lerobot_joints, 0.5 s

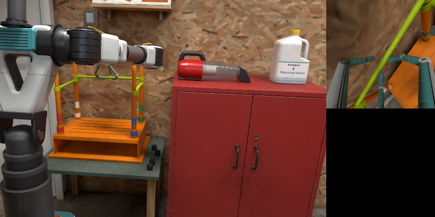R joints 91 33 -88 102 36 -73 -103, 831 -89 859, 72 0 -69, -69 2 -72, 46, tips 0 -26 198, 26 17 185, -26 18 185. Torso joints 205. Base. Camera -821 -520 1154, 96 6 -28, 7 -100 3
{"j1.pos": 91.4, "j2.pos": 33.4, "j3.pos": -88.4, "j4.pos": 101.6, "j5.pos": 36.5, "j6.pos": -73.2, "j7.pos": -103.1, "grip.pos": 26, "thumb_x.pos": 0.0, "thumb_y.pos": -26.0, "thumb_z.pos": 197.9, "index_x.pos": 25.6, "index_y.pos": 16.5, "index_z.pos": 185.1, "middle_x.pos": -26.5, "middle_y.pos": 17.5, "middle_z.pos": 185.2, "t1.pos": 204.8, "forward.pos": 0.0, "left.pos": 0.0, "turn_left.pos": 0.0}

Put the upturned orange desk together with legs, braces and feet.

{"j1.pos": 91.2, "j2.pos": 34.1, "j3.pos": -88.4, "j4.pos": 103.3, "j5.pos": 36.0, "j6.pos": -74.0, "j7.pos": -102.4, "grip.pos": 15, "thumb_x.pos": 0.0, "thumb_y.pos": -24.3, "thumb_z.pos": 193.8, "index_x.pos": 15.5, "index_y.pos": 8.7, "index_z.pos": 179.0, "middle_x.pos": -14.9, "middle_y.pos": 8.7, "middle_z.pos": 179.3, "t1.pos": 204.9, "forward.pos": 0.0, "left.pos": 0.0, "turn_left.pos": 0.0}
